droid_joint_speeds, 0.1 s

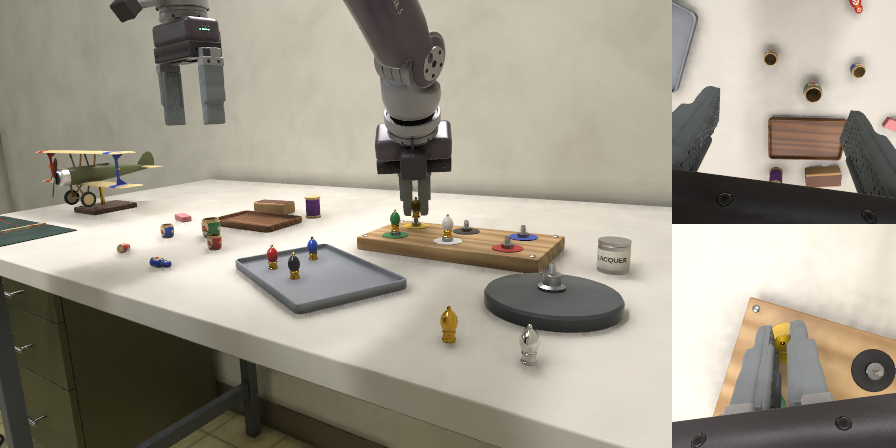R joints -14 75 6 44 23 27 141, 698 15 53, 43 29 -85, 58 -81 1, 12. L joints 6 20 30 81 0 49 -6, 484 234 188, 0 0 -100, 0 100 0, 94. Torso joints 694. Camera 103 -427 188, 68 70 -21, 71 -71 -4

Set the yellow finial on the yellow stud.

[-0.02, -0.08, 0.00, 0.07, -0.07, 0.00, 0.16, 1.00, 0.00, -0.03, 0.01, 0.02, 0.00, -0.01, 0.00, 0.00, 0.000]
